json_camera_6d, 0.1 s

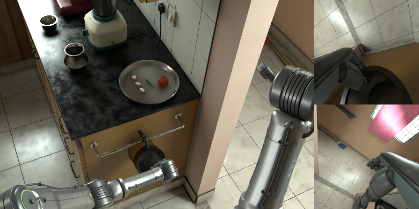R 309 76 800, -5 64 76, 90 -30 31, 114, tips 18 -13 147, 25 124 148, 5 125 149, -15 125 145, -33 123 122. L -9 295 1779, -44 -30 85, -50 -70 -51, 0, tips 16 -48 146, 21 -62 147, 5 -62 147, -15 -61 145, -32 -63 130. Camera 2166, 4 -64 -77
{"right": {"position": [0.309, 0.076, 0.800], "rotation": [-0.424, -0.705, 0.569, 0.904, -0.298, 0.306], "gripper": 0.114, "thumb": [0.018, -0.013, 0.147], "index": [0.025, 0.124, 0.148], "middle": [0.005, 0.125, 0.149], "ring": [-0.015, 0.125, 0.145], "little": [-0.033, 0.123, 0.122]}, "left": {"position": [-0.009, 0.295, 1.779], "rotation": [-0.743, 0.650, -0.159, -0.503, -0.700, -0.507], "gripper": 0.000, "thumb": [0.016, -0.048, 0.146], "index": [0.021, -0.062, 0.147], "middle": [0.005, -0.062, 0.147], "ring": [-0.015, -0.061, 0.145], "little": [-0.032, -0.063, 0.130]}}

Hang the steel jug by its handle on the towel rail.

{"right": {"position": [0.309, 0.076, 0.800], "rotation": [-0.424, -0.705, 0.568, 0.904, -0.298, 0.305], "gripper": 0.114, "thumb": [0.018, -0.013, 0.147], "index": [0.025, 0.124, 0.148], "middle": [0.005, 0.125, 0.149], "ring": [-0.015, 0.125, 0.145], "little": [-0.033, 0.123, 0.122]}, "left": {"position": [-0.009, 0.298, 1.781], "rotation": [-0.741, 0.653, -0.156, -0.510, -0.698, -0.502], "gripper": 0.000, "thumb": [0.018, -0.065, 0.140], "index": [0.024, -0.047, 0.140], "middle": [0.005, -0.060, 0.146], "ring": [-0.015, -0.062, 0.145], "little": [-0.032, -0.063, 0.130]}}
